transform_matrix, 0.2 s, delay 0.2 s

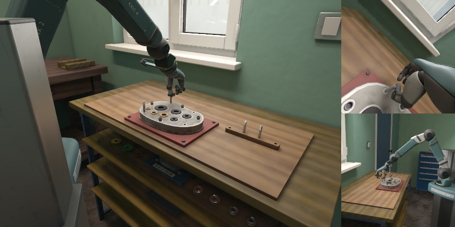R 399 -446 79, 0 0 -100, 58 -81 0, 2, tips 15 35 105, 18 62 107, 6 44 74. Base. Camera -421 -224 385, 89 -22 -41, -24 -97 1
matrix: 0.814 0.581 0.003 0.399 0.581 -0.814 0.001 -0.446 0.003 0.001 -1.000 0.079; gripper: 0.002; thumb: 0.015 0.035 0.105; index: 0.018 0.062 0.107; middle: 0.006 0.044 0.074
base: 0.000 0.000 0.000

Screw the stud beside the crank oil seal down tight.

matrix: 0.809 0.588 0.003 0.394 0.588 -0.809 0.001 -0.430 0.003 0.001 -1.000 0.080; gripper: 0.008; thumb: 0.019 0.030 0.107
base: 0.000 0.000 0.001
